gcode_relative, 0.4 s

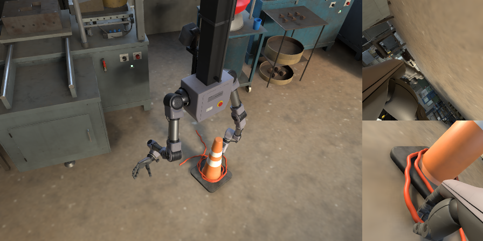R -45 -257 29, 6 -2 -100, -35 94 -5, 9, tips 15 32 125, 21 56 127, 5 56 127, -12 57 123, -28 48 109. L 33 487 257, -82 55 -15, -57 -80 19, 96, tips 15 12 123, 26 -105 124, 5 -106 125, -16 -106 122, -40 -102 103. Base. Camera -968 971 2003, 54 -43 -72, -59 -80 4

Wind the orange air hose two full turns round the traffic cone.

T1 G91 G1 X-12.8 Y21.1 Z26.4 A4.1 B1.3 C0.9 S0.0
T1 M100 (ring) 0.0 -1.1 -0.3
